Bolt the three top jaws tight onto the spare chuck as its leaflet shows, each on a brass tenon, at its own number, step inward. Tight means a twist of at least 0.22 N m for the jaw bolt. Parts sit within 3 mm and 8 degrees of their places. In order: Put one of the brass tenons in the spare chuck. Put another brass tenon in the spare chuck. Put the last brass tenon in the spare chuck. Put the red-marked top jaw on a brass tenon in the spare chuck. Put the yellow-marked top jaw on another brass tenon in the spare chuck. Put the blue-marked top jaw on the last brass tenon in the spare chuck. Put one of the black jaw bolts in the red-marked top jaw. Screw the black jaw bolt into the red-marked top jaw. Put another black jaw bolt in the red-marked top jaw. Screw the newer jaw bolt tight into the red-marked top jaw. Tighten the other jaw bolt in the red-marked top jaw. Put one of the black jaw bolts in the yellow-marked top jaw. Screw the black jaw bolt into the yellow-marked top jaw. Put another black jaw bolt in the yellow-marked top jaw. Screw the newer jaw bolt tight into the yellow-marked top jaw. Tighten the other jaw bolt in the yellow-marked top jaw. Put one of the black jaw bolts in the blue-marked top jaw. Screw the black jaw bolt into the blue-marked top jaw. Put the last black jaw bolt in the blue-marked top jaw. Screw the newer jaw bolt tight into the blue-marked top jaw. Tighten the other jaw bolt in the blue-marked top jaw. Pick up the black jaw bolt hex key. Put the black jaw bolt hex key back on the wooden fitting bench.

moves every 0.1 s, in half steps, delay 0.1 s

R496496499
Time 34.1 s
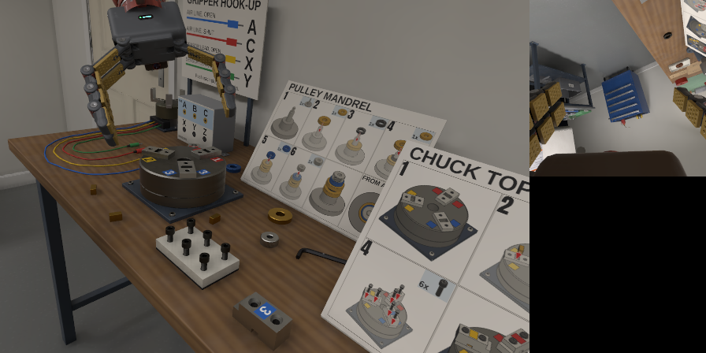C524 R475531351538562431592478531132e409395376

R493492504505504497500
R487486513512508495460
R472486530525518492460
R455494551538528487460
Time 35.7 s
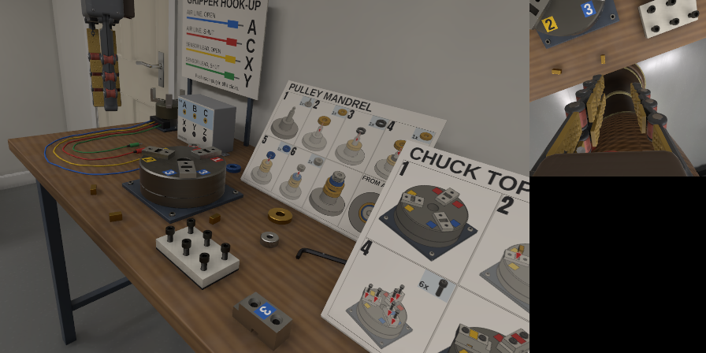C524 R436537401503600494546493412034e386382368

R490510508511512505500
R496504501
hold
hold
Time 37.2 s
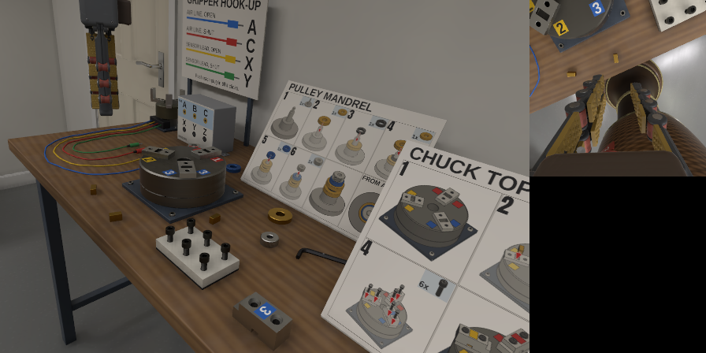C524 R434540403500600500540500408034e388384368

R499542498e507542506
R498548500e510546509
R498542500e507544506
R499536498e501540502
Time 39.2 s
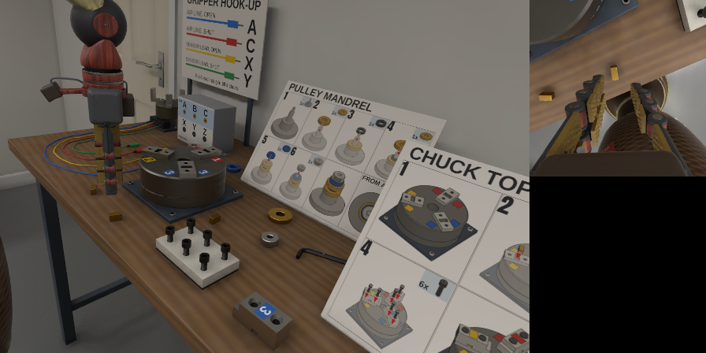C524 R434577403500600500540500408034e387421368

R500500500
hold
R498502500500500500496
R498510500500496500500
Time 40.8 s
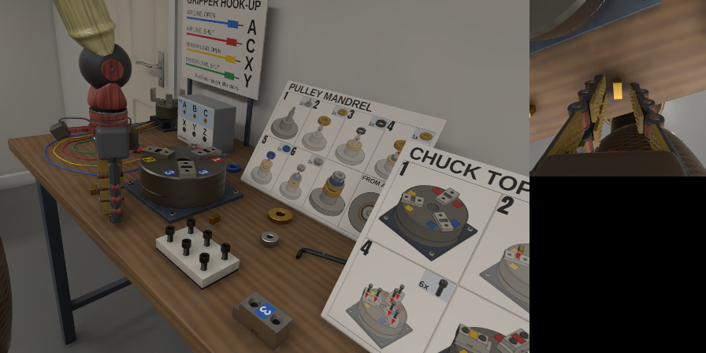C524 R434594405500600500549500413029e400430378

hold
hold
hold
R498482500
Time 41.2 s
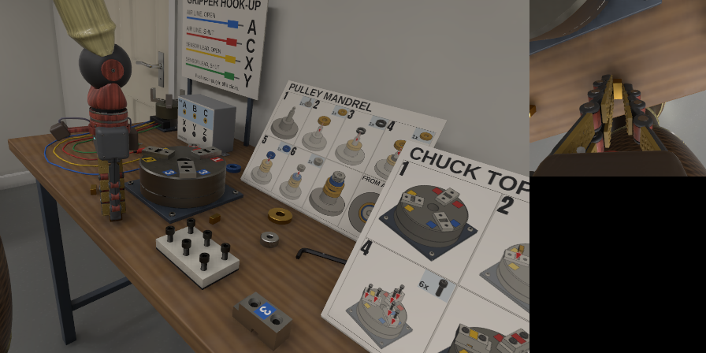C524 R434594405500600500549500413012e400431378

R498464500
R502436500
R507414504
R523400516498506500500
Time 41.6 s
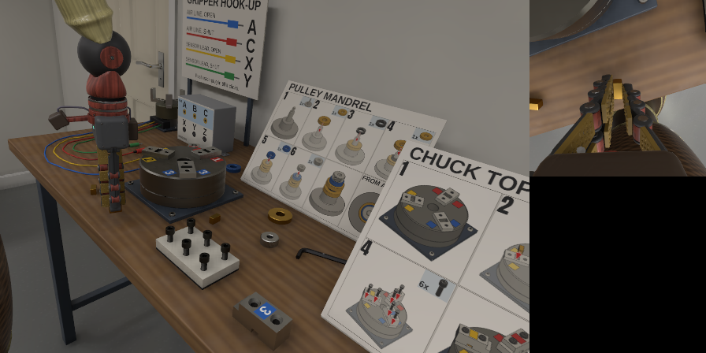C524 R435587405500600500549500413011e395426374

R540400528498510501500
R565420545500514502500
R583446555500518500500
R591472559500518500500
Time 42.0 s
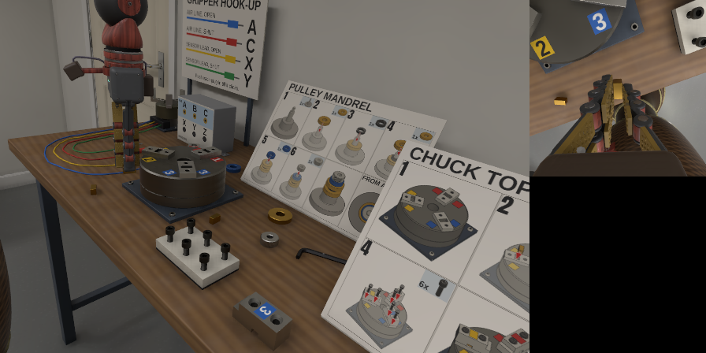C524 R443567411500600500543500410011e388420370

R587488556500516500500
R573498546500514498500
R553504535500510498500
R530510522503508497500
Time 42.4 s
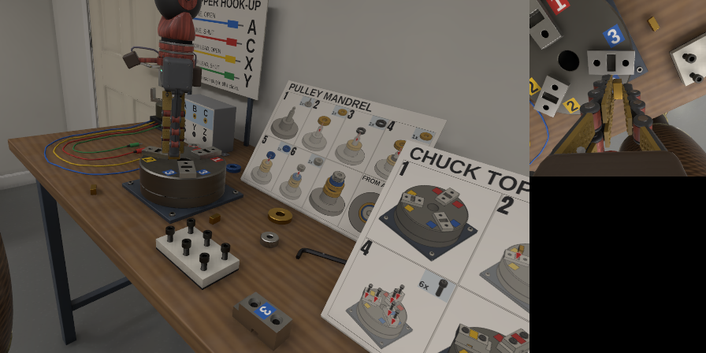C524 R461564423499600499532499405011e400425378

R510514509
R500508500500502498500
hold
hold
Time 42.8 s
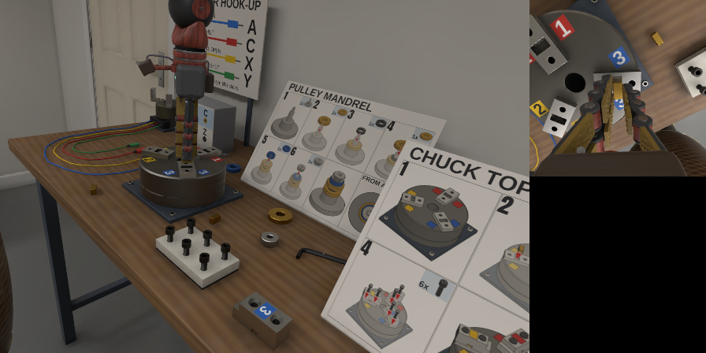C524 R466567426500600499528500404011e404427381

hold
hold
R498496500
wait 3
R496502499
R496506499
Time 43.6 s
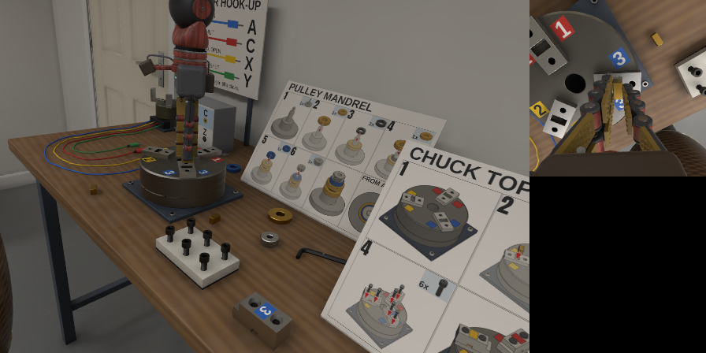C524 R466567426500600499528499404011e404427381

R496508499
R498506500
R498504500
R497504497
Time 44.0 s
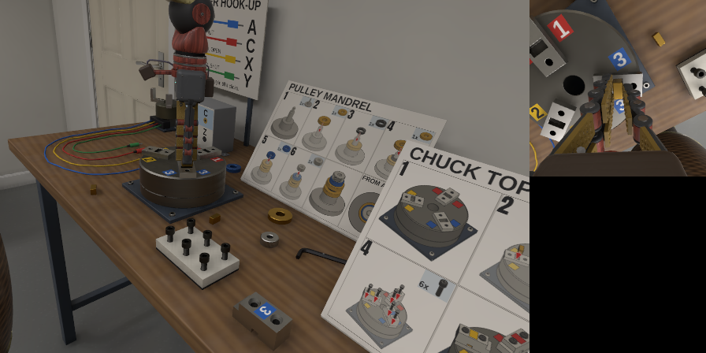C524 R466570427500600499528499404011e405428382

R497506497
R497510497
R497514497500500500500
R498496500
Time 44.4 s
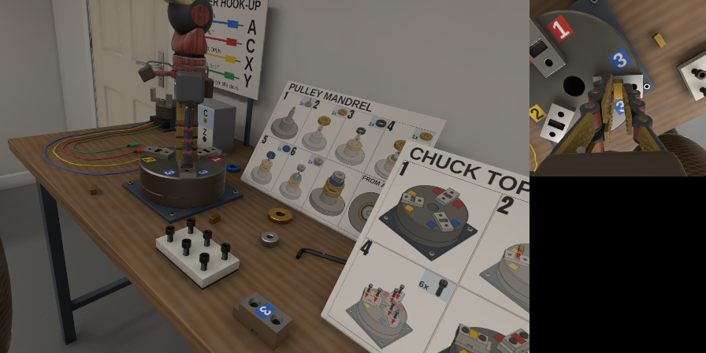C524 R466570427501600500528500404011e405428382

R498496500
hold
hold
hold
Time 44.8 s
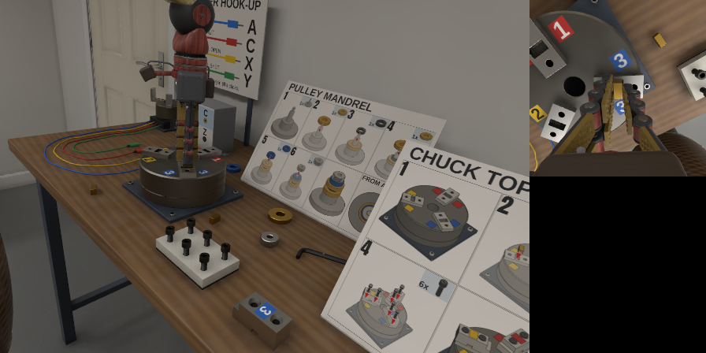C524 R466570427500600500528500404011e405428382

hold
R497498497
R497498497
R495498497
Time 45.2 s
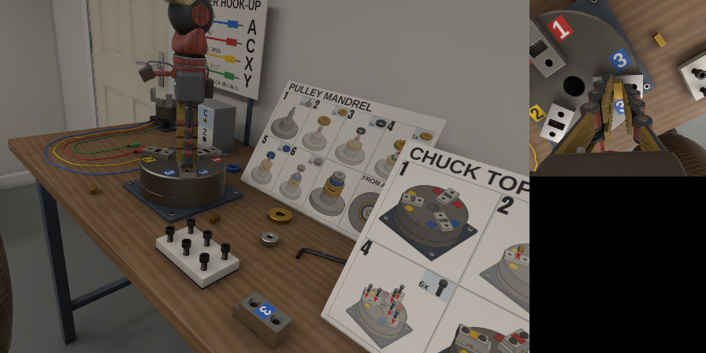C524 R466570427500600500528500404011e405428382

R495500497
hold
R498498500
R498500500
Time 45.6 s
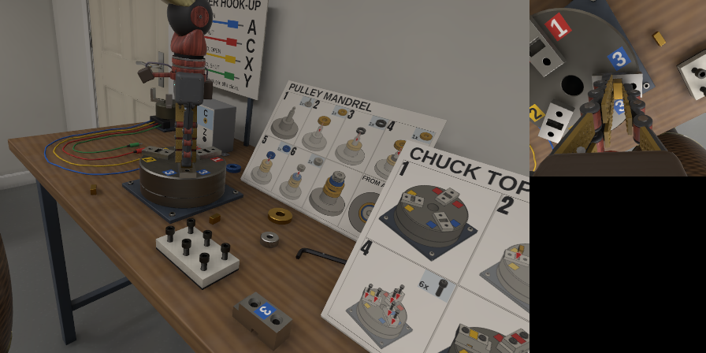C524 R466571426500600500528500404011e405428382

R498504500
R498508500
R498508500
R496508499
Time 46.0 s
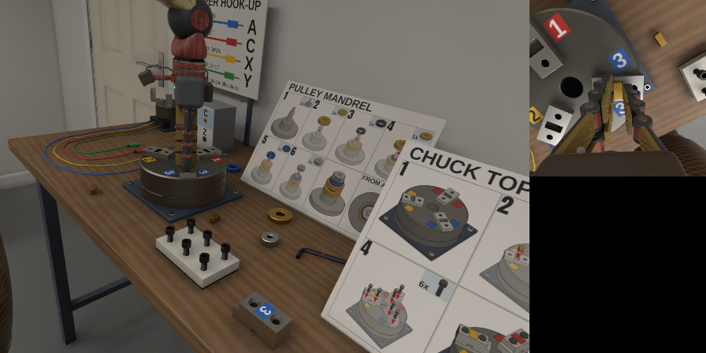C524 R466572426500600500528500404011e406429382

R497510497
R498498500
hold
hold
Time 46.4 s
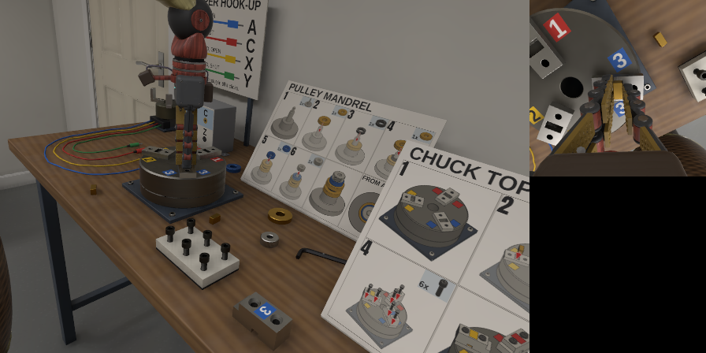C524 R466572426500600499528499404011e406429382

hold
hold
hold
R497496497500500500513
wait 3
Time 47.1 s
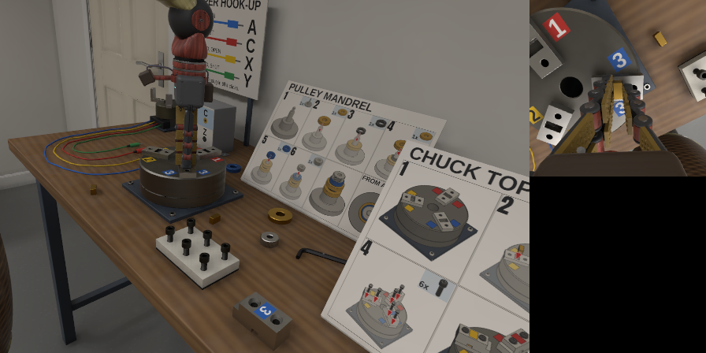C524 R466572426500600499528500404011e406429382

R498496500
hold
hold
hold
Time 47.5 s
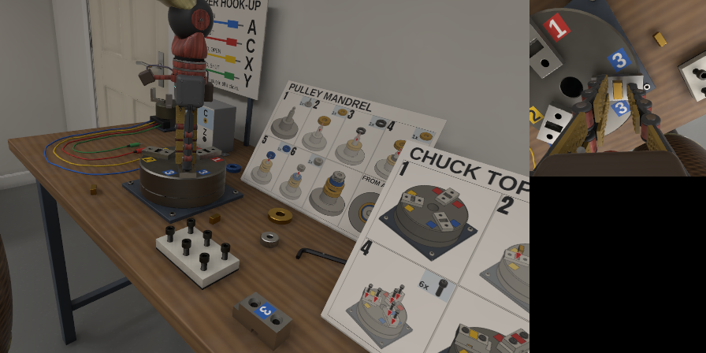C524 R466572426500600500528500404024e406429382

R499482498
R504466493500496500506
R531460473502482500500
R558468448502466500500
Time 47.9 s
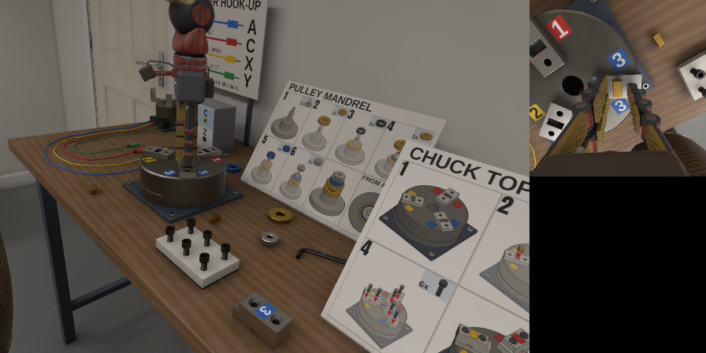C524 R466569426500600499529500404024e405428381

R575496436500456500500
R572526439498454500500
R549550458498462500500
R522560478500472498500
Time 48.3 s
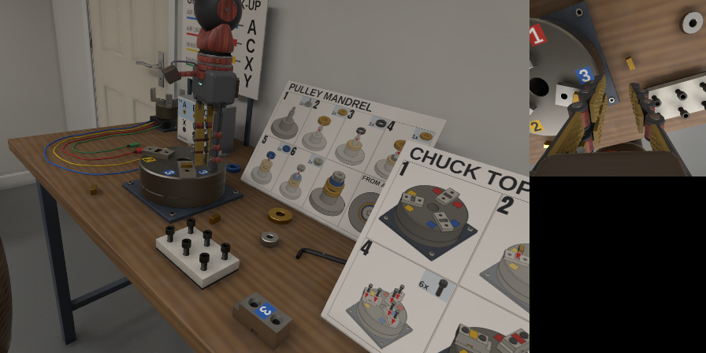C524 R481568414499600500556501417030e412430377

R502550492500484498500
R497530497
R498512500
hold
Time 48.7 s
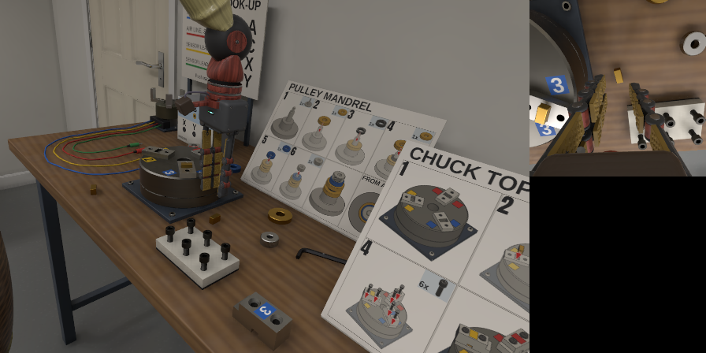C524 R484579412499600500566501425030e419435378

hold
hold
R499506498500492498500
R499518498500482498500
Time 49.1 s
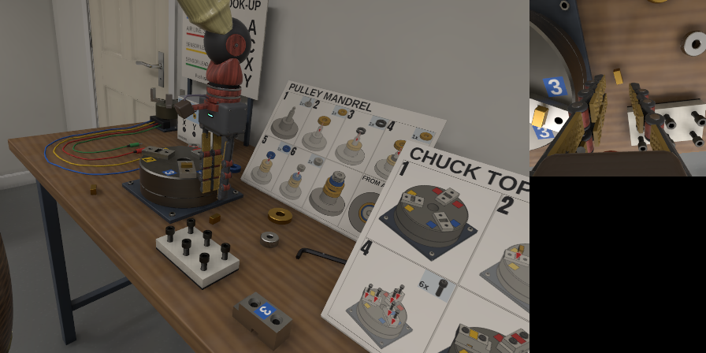C524 R484579412500600500567500426030e419435378

R499534498500474500500
R500542500500468500500
R498544500500478500500
R496538499500490500500
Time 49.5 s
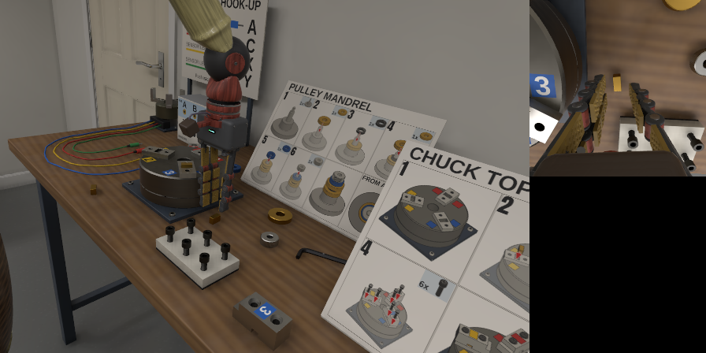C524 R485588412500600500580500440030e423439380

R497526497
R499514498500500498470
R498506500
R496502499
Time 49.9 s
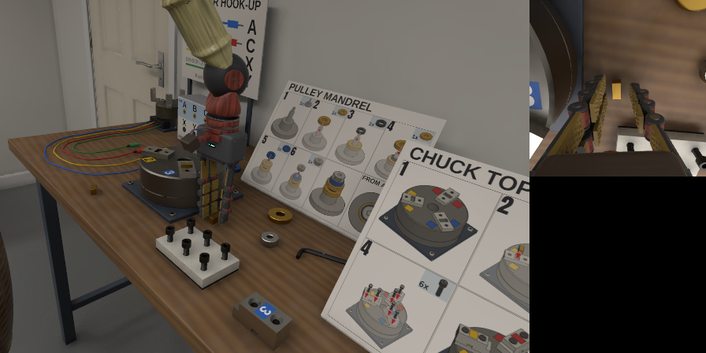C524 R485594411500600500581500442030e426443382

hold
R498498500
hold
hold
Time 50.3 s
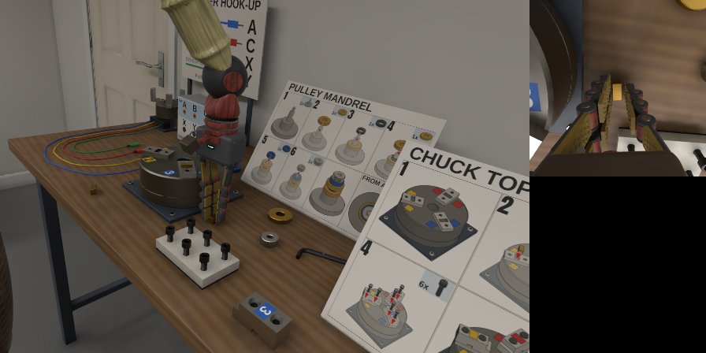C524 R485594411500600500581500442013e426443382

hold
hold
R499478498
R498454500
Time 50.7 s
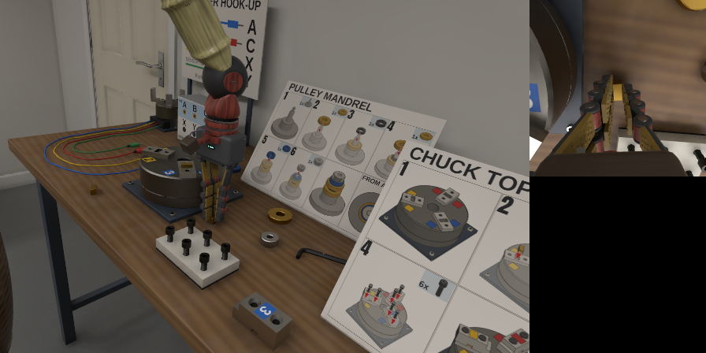C524 R485594411500600500581500442011e426444382

R496420501
R491396502
R483378510500496500500
R472376524500492502500
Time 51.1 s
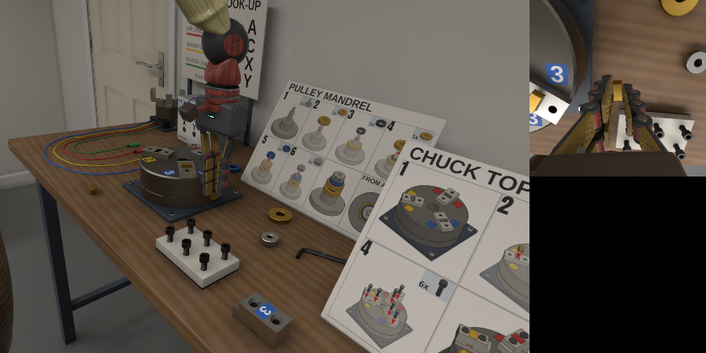C524 R484576412501600500581499442011e418435378

R448396545500484502500
R427424563500478502500
R411466577498476501500
R404500584500476502500
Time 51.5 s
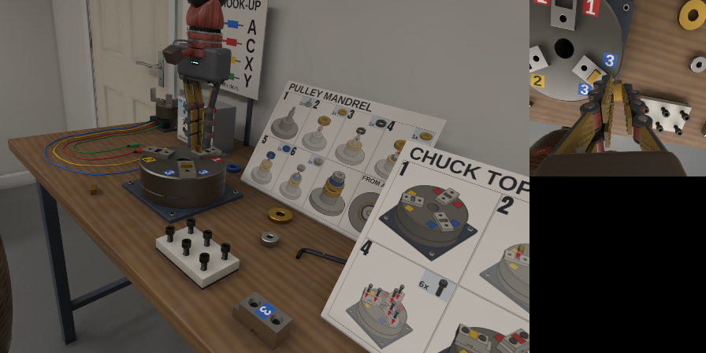C524 R469557425501600500589499455011e401424377

R402522583501476502500
R407526578501476502500
R420528565501480502500
R436530550501484502500
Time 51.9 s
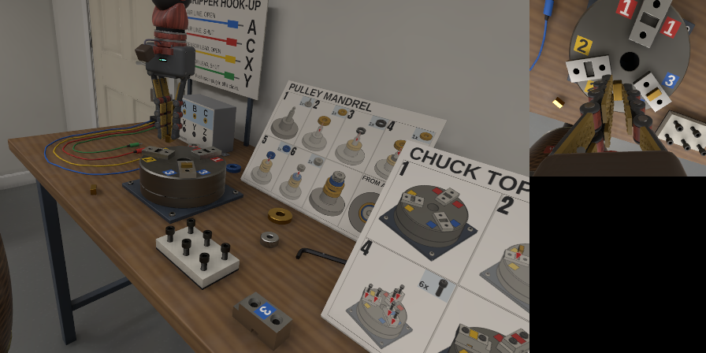C524 R452562440501600499595499469011e396424383

R460528529501488502500
R481524512502492500500
R493514502
hold
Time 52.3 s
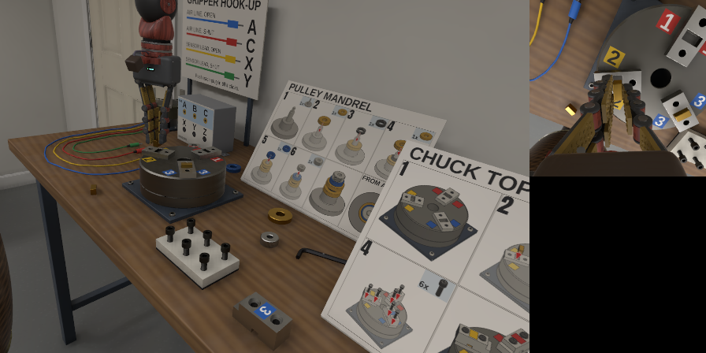C524 R445568446500600500597500476011e395426388

hold
hold
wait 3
R500498500
R500504500
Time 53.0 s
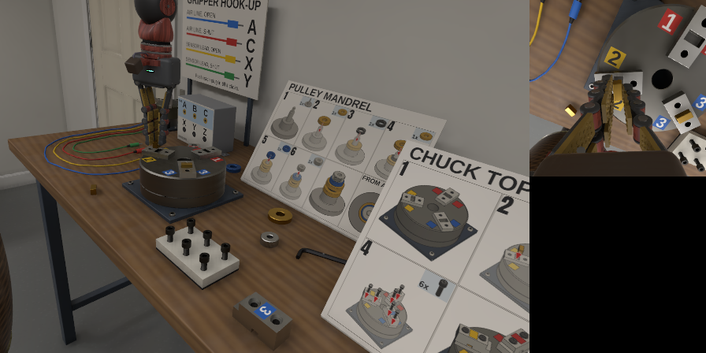C524 R445568446500600500597500476011e395427388

R500506500
R500506500
R498504500
R499506498
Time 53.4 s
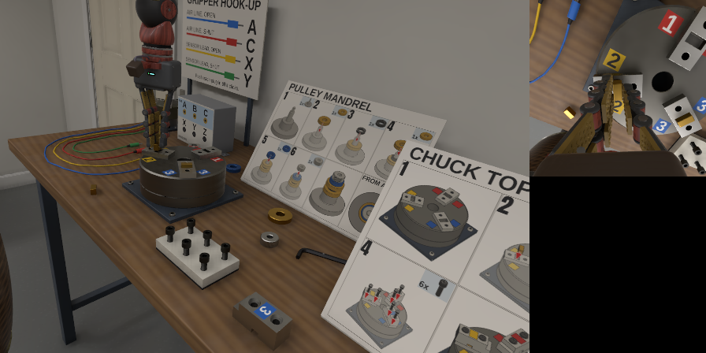C524 R445570446500600500597500476011e396428389

R499506498
R499508498
R498510500
R498508500
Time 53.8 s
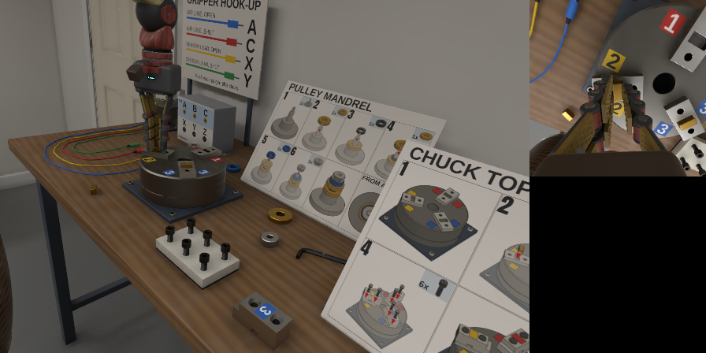C524 R445572446500600500597500476011e397428390

R499496498
hold
hold
R498496500
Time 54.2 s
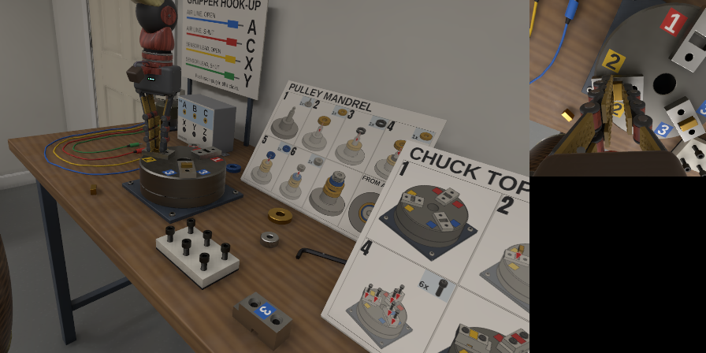C524 R445572446500600500597500476011e397429390

hold
hold
R498496500500500500513
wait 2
R497494497
hold
R499496498
